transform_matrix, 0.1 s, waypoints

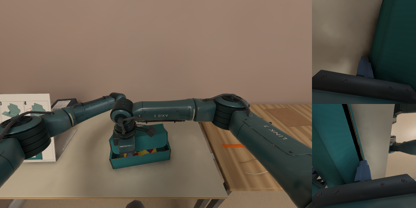R 405 48 95, -1 3 -100, -100 -3 1, 0. L 582 49 28, -1 -20 -98, -100 -2 2, 0. Base. Camera 116 -12 529, 81 -12 -58, -14 -99 0
right matrix: 0.026 -1.000 -0.009 0.405 -0.999 -0.026 0.030 0.048 -0.030 0.008 -1.000 0.095; gripper: 0.000
left matrix: 0.020 -1.000 -0.012 0.582 -0.980 -0.017 -0.201 0.049 0.200 0.016 -0.980 0.028; gripper: 0.000
base: 0.000 0.000 0.000

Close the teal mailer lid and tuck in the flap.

right matrix: 0.025 -1.000 -0.003 0.407 -0.988 -0.025 0.155 0.048 -0.155 0.000 -0.988 0.093
left matrix: 0.010 -1.000 0.007 0.582 -0.977 -0.012 -0.214 0.048 0.214 -0.005 -0.977 0.023
